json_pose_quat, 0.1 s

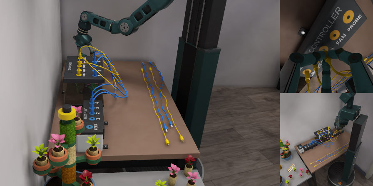R 348 -408 868, -35 10 -93, -90 24 36, 7, tips 0 -10 149, 11 6 150, -11 6 150. Base. Camera 954 1228 1529, -46 -77 -45, -88 47 8
{"arm": {"position": [0.348, -0.408, 0.868], "rotation": [0.109, 0.598, -0.780, -0.148], "gripper": 0.007, "thumb": [0.000, -0.010, 0.149], "index": [0.011, 0.006, 0.150], "middle": [-0.011, 0.006, 0.150]}, "base": [0.000, 0.000, 0.000]}

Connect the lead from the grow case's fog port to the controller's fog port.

{"arm": {"position": [0.347, -0.406, 0.864], "rotation": [0.108, 0.598, -0.780, -0.147], "gripper": 0.026, "thumb": [0.000, 0.012, 0.134], "index": [-0.023, -0.012, 0.121], "middle": [0.023, -0.013, 0.119]}}
